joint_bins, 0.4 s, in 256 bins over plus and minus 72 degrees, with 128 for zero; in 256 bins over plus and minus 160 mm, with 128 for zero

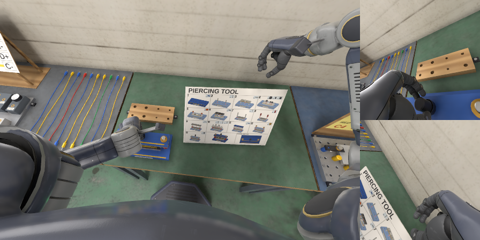R joints 51 66 -52 100 66 -91 2, 513 -219 395, 0 0 -100, 87 50 0, 17, tips 15 31 125, 23 63 125, 6 63 125, -10 40 66, -21 39 60. L joints 87 47 -137 128 -7 -89 90, 329 215 157, 1 0 -100, -87 -49 0, 29, tips 16 -25 124, 24 -68 125, 7 -69 125, -9 -40 61, -21 -40 55. Torso joints 782. Base. Head 8 62. Camera 97 9 764, 46 7 -88, 14 -99 0

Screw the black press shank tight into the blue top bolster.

128 128 128 128 128 128 128 46 128 128 128 128 128 128 128 128 128 128 128 128 128 128 128 125 112 134 123 121 107 137 83 128 128 128 128 128 128 128 127 128 128 128 129 128 128 130 128 128 128 128 128 128
